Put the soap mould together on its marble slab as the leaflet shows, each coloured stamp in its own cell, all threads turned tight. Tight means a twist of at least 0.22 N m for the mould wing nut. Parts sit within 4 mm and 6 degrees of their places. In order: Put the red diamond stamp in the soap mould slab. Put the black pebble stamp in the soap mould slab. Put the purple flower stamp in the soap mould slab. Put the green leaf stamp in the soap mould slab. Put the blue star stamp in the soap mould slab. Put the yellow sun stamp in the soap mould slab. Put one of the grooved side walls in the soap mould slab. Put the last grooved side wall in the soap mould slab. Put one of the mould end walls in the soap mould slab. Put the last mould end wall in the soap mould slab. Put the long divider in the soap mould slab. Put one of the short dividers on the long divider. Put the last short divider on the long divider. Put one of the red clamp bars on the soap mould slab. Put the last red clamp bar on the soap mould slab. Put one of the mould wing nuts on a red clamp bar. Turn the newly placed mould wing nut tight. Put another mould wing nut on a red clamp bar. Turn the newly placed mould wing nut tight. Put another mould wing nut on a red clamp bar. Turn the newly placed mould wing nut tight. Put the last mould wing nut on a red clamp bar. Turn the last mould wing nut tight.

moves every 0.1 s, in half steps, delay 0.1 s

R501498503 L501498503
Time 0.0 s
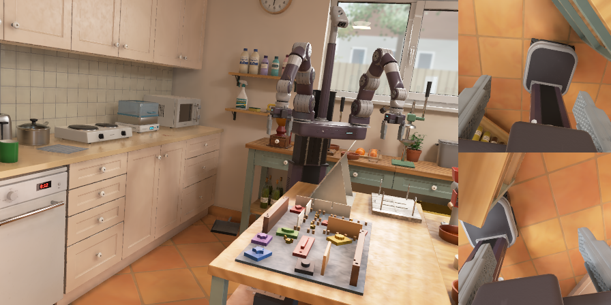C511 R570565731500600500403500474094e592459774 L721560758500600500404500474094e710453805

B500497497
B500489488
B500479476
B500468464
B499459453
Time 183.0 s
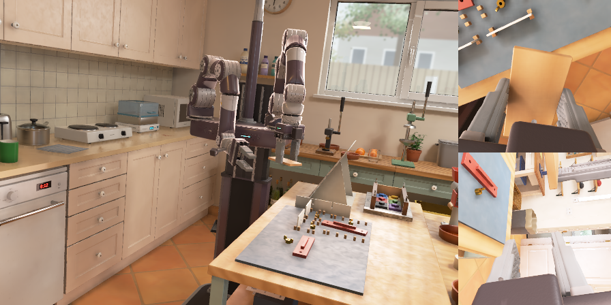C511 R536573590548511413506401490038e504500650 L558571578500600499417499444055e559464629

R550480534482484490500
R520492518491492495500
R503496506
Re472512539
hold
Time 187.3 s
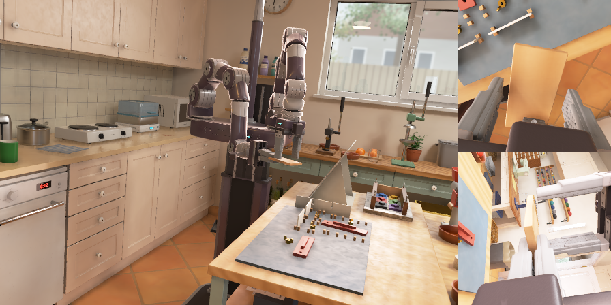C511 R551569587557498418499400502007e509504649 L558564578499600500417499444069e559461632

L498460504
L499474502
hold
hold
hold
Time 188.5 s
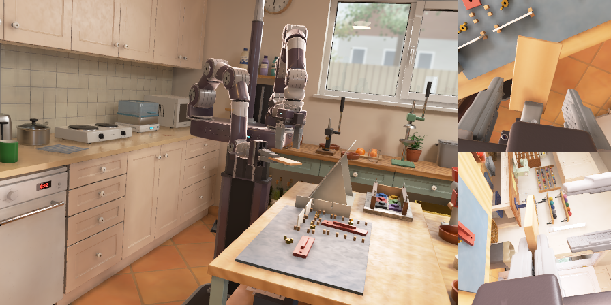C511 R551569587557499418499400501007e509504649 L557558578499600500417499444069e559459635

hold
R499498502507500490500
R499498502515500476500
R498498504523500465500
R498498504528498456500
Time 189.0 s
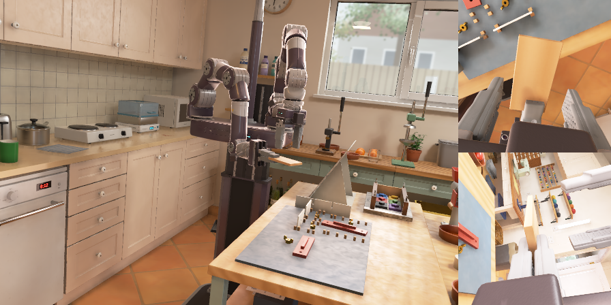C511 R551569587557499418488401493007e509504649 L557558578499600500417499444069e559459635

R498498504531498451500
R496498503533500452500
R499498502533500452500
R499498502533500452500
R498498504533500452500
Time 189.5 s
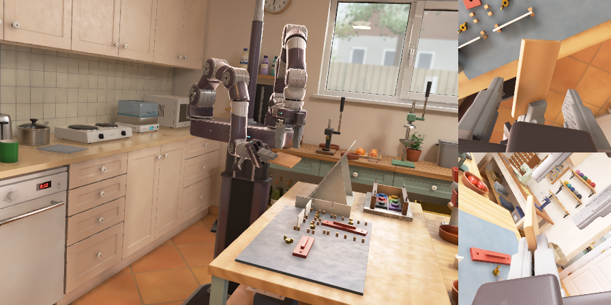C511 R551569587557499418447423464007e509504649 L557558578499600500417499444069e559459635

R498496504533498452500
R499498502533498452500
R499498502533500452500
R498498504533500452500
R498498504532500454500
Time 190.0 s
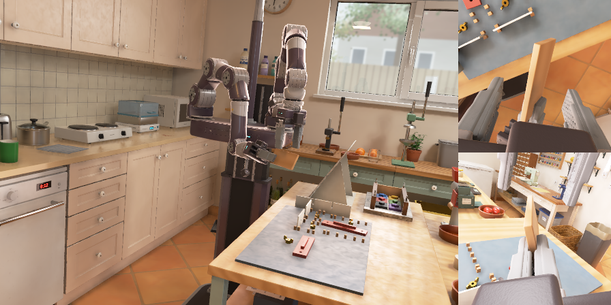C511 R551569587557500418423464447007e508503649 L557558578499600500417499444069e559459635

R498498504525500461500
R499498502517500473500
R499498502509500487500
hold
hold
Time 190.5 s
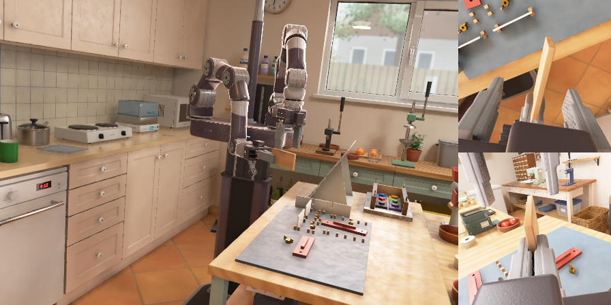C511 R551569587557500418418501443007e508503649 L557558578499600500417499444069e559459635

hold
L493498501500500500460
L487500500500500500460
L487510500501500498460
R498498504 L490520501500500500482
L495528502500500500500
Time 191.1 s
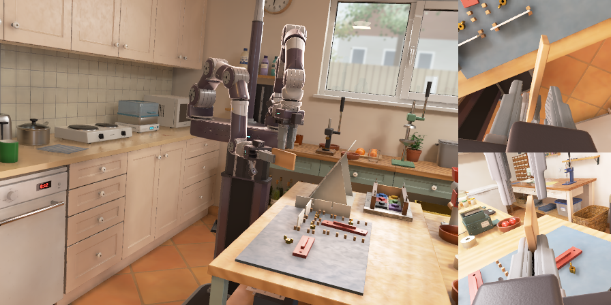C511 R551569587557501418418501443007e508503649 L555560578500600500417500444026e558460633

L498528504
L498522504
L498516504
L498508504
L499500502500500500480
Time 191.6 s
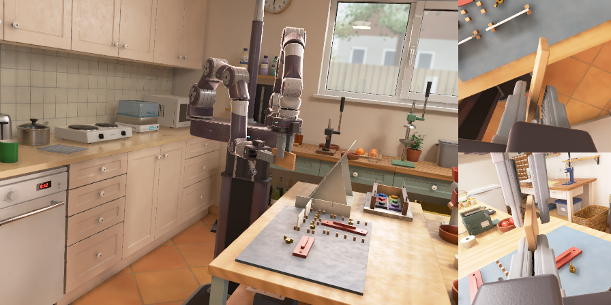C511 R551569587557501418418501443007e508503649 L555567578500600501417500444020e558463630

hold
hold
hold
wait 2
R498498504500500500520
hold
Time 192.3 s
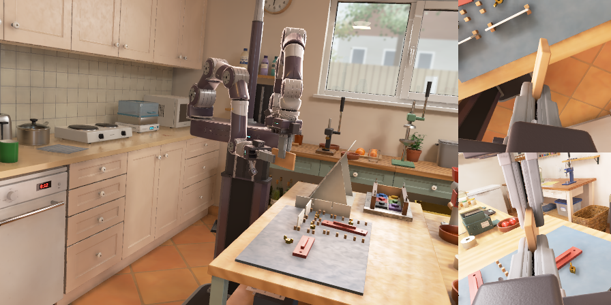C511 R551569587556500417417501444010e508503649 L555567578500600501417500444007e558463630

hold
hold
hold
Re510500485
Re512498477
Re515498476
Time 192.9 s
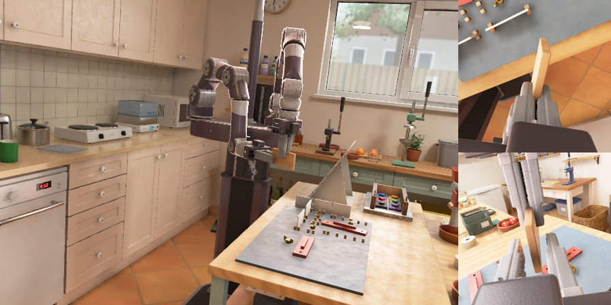C511 R551569587556501417417501444027e509503649 L555567578500600501417500444007e558463630

R494498511e515496476 Le500502500
R480498532e512492477 Le500504500
R457504538504504502500
R426514515512514507500
R401524485521522511500
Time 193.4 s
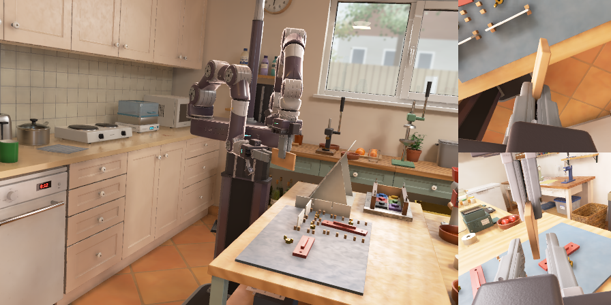C511 R544570592554504416416501446027e508500645 L555567578500600501417500444007e558463630

R385534461530526516500
R377538454536530517500
R371538465542532516500
R368536479543532514500
R365534493543530512500
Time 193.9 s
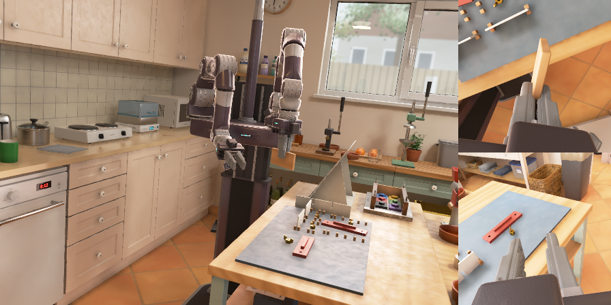C511 R512580582529537412405502469027e490490642 L555567577500600501417500444007e558463630

R365530506544530510500
R363528522546532507500
R365522536547532505500
R370516548548532503500
R375512562547532501500
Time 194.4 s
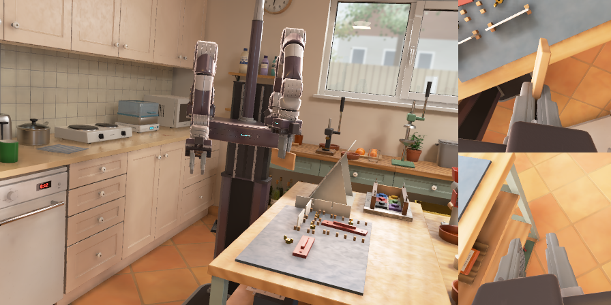C511 R476588586503572431400502497027e472479644 L555567578500600501417500444007e558463630

R382504575548532496500
R400500576543530496500
R437496554529520497500
R468494535517512498500
R477494526513510498500
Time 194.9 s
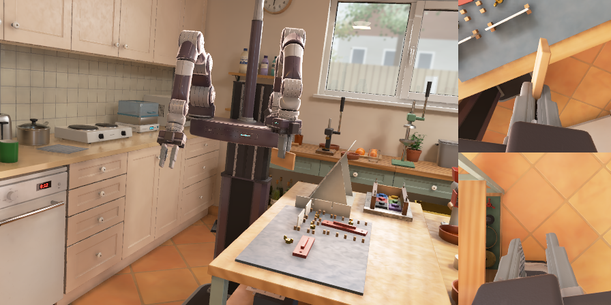C511 R451589602493592460402501520027e460472650 L554566578500600501417500444007e558463630

R478496524513508498500
R478496524513508498500
R478494524511508497500
R474494527510508499500
R474494527510506499500
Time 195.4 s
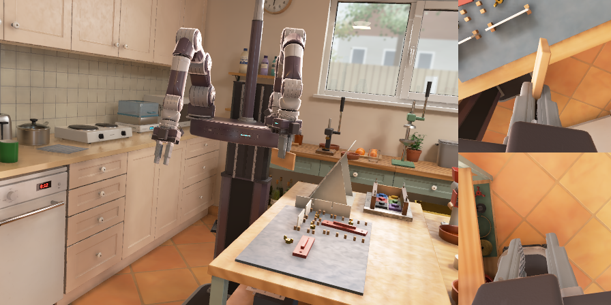C511 R446588608492595471404501528027e457470652 L555567578500600501417500444007e558463630

R464488549520512493500
R445476584533522486500
R429466598534524484500
R416462596526516489500
R408460587516506495500
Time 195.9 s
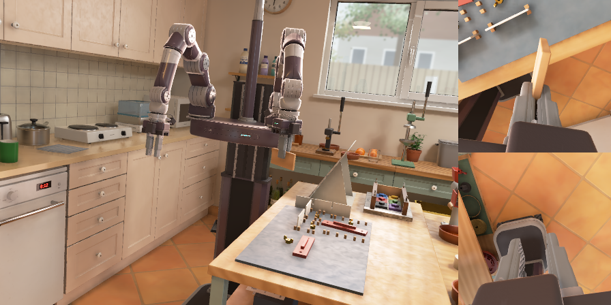C511 R434584624498600492409501542027e450465659 L555567578500600501417500444007e558463630

R401460578507498499500
R402462577504494500500
R405462583504494502500
R414462592503492504500
R422460599501492503500
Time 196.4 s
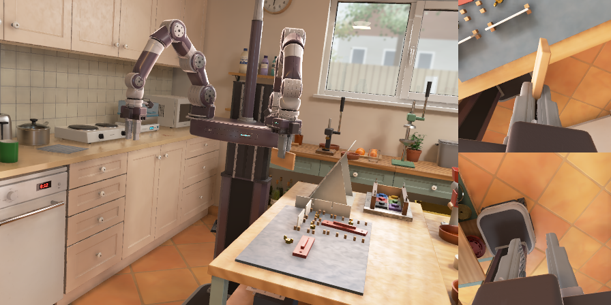C511 R406572648501600499409501540027e437460678 L554567578500600501417500444007e558463630

R435464590502494501500
R452474572504496502500
R472486544
R490494518
hold
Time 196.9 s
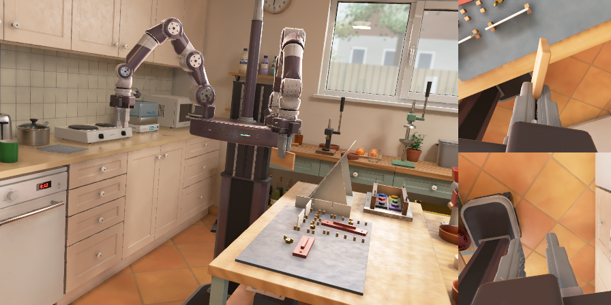C511 R393566666501600499407501537027e435458687 L554566578500600501417500444007e558463630

R501496503
hold
R501498503 L512500507499498502500
L530504512499496502500
L558512518499492502500
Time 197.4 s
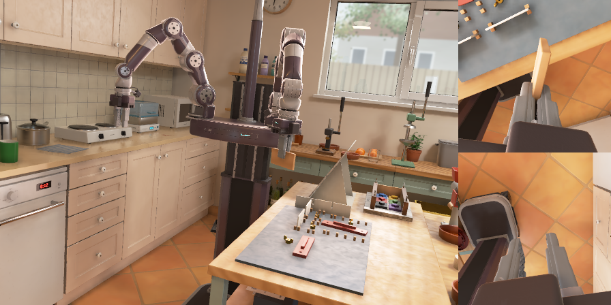C511 R392566666500600500407500537027e435458687 L556567578499600500418500443007e560463631

L589518525499486502500
L608522531500482500500
L617524536501482498500
L619526537501482498500
L620526535499482497500
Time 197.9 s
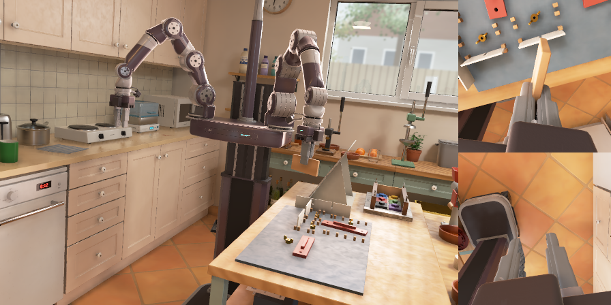C511 R393566666500600500407500537027e435458687 L582573586497600500426498432007e573465632

L621526536499482497500
L621526536501480498500
L621524536502480496500
L621524536500482496500
L621526536499482497500
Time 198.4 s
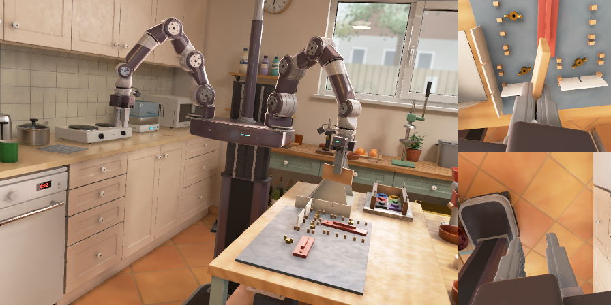C511 R393566666500600500407500537027e435458687 L612579594497600500438498421007e587469632

L622526534501482498500
L622524534502482496500
L622524534500480496500
L618524534499480497500
L613524534499482497500
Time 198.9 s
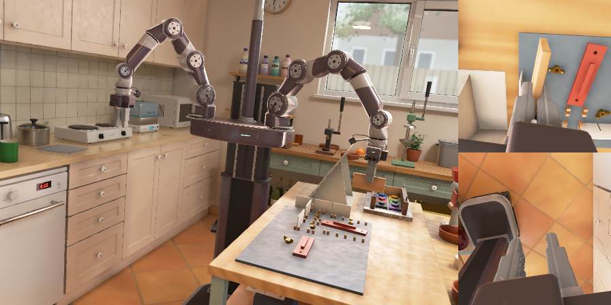C511 R393565666500600500407500537027e435458687 L649587605498600499455498411007e611483635

L594520528502486496500
L565512519502490496500
L535506510
hold
hold
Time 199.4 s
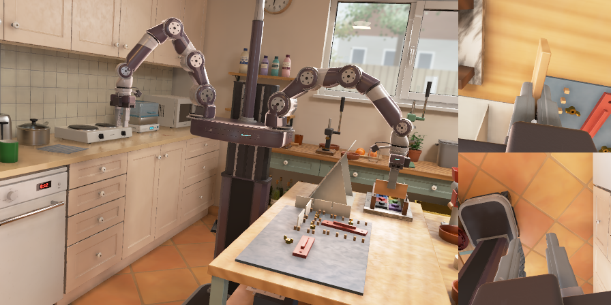C511 R393565666500600500407500537027e435458687 L667592610498600500463499407007e620491637

hold
hold
hold
L500498500
L501498498
hold
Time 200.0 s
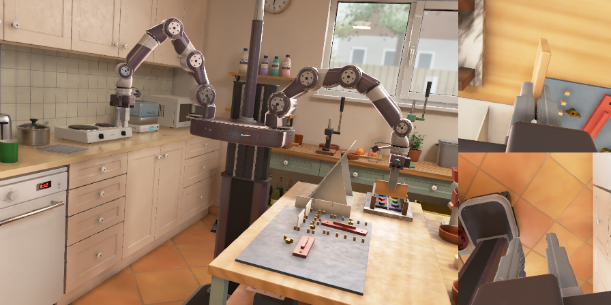C511 R393565666500600500407500537027e435458687 L667592610499600500463499407007e620491637

hold
hold
B495500500
B483501500
B469502500
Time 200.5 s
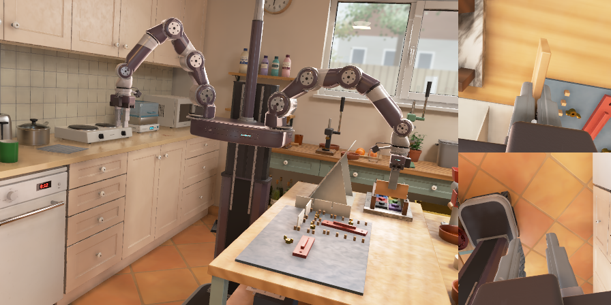C511 R393566668500600501407500537027e436458690 L668592611499600500463500407007e621491640

B456503500
B448504500
B446504500
B450503500
L495498493500500500500 B459503499
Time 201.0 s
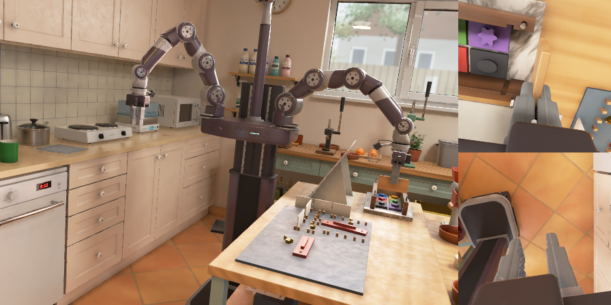C511 R406565695500600500407500537027e447458714 L681592638499600499463499407007e632491664

B472502499
B487501500
hold
hold
hold
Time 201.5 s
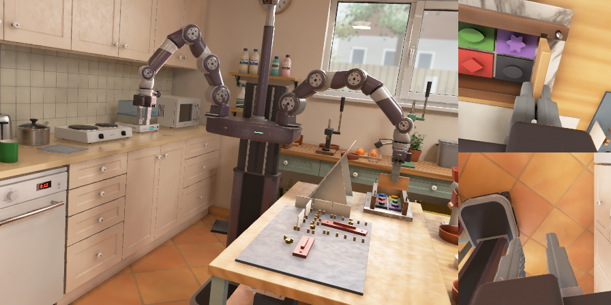C511 R409566700500600500407500537027e450458720 L683592643499600499463499407007e636491671

hold
hold
L500504504
L497510501
L497518501
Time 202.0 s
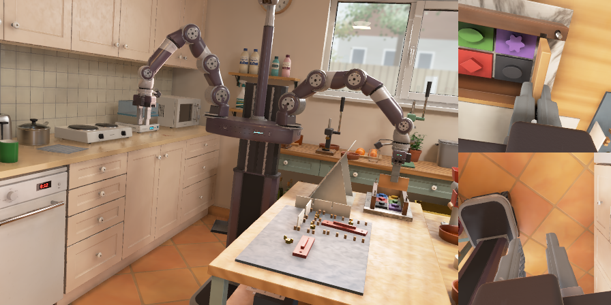C511 R409565700500600500407500537027e451458721 L683593644499600499463499407007e636492671

L496524503
L495522504
L498514504
hold
hold
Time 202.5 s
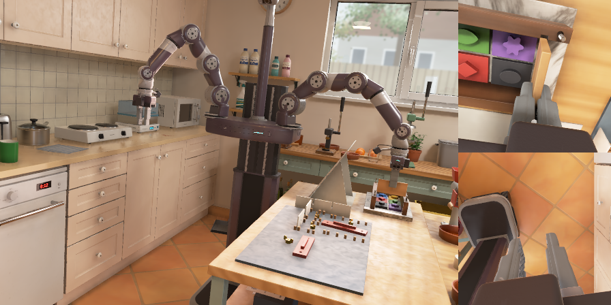C511 R409565700500600500407500537027e451458721 L683598644499600499463499407007e637495670

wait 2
L499500502
L499504502501500498500
L499506502
L498508499
L498508499500498500500
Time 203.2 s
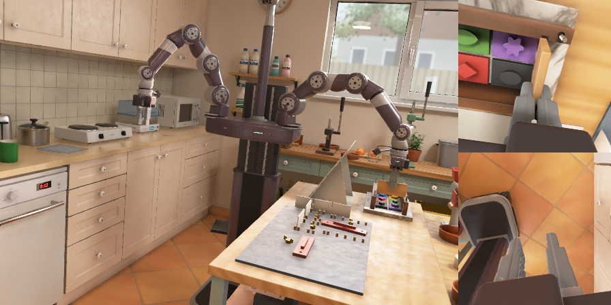C511 R409565700500600500407500537027e451458721 L683599644499600500463500407007e637496670

L498508499
L500506500
L499506502
hold
L497500501
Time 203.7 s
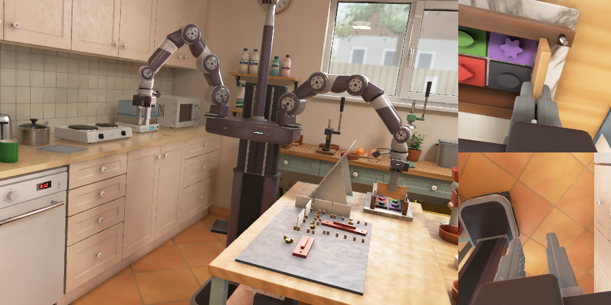C511 R409565700500600500407500537027e451458721 L683602644499600500464500407007e638497669

hold
L498498499
L498498499
L498500499
L498502499
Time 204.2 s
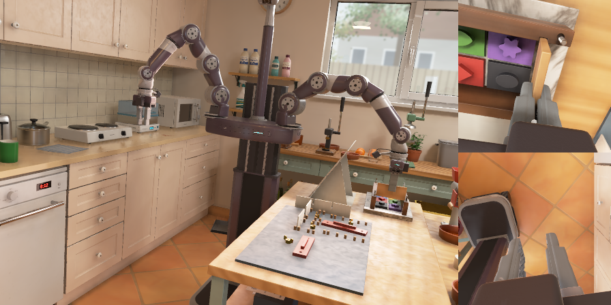C511 R409565700500600500407500537027e451458721 L682602643499600500464500407007e638498669

L499504502
L499508502
L499510502
L499508502
L499508502
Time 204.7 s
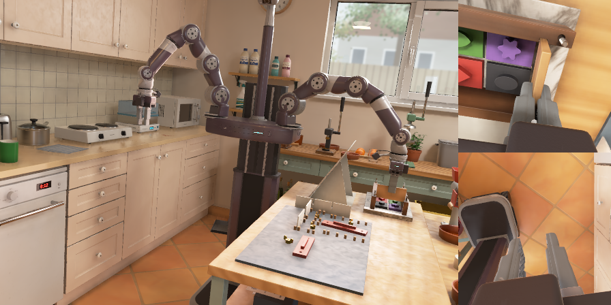C511 R409565700500600500407500537027e451458721 L682604643499600500464500407007e638499669

L499508502
L499508502
L500508500
L500508500
L499508502
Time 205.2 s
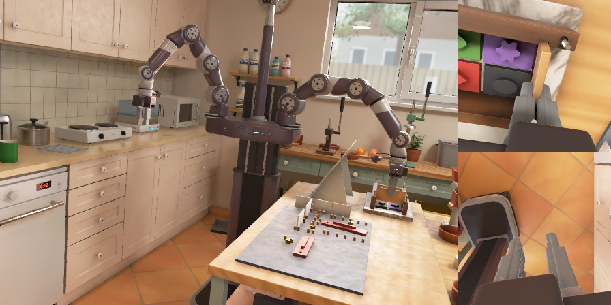C511 R409565700500600500407500537027e451458721 L682607643499600500464500407007e639502668

L497508501
L497508501
L499508502
L499510502
L499508502
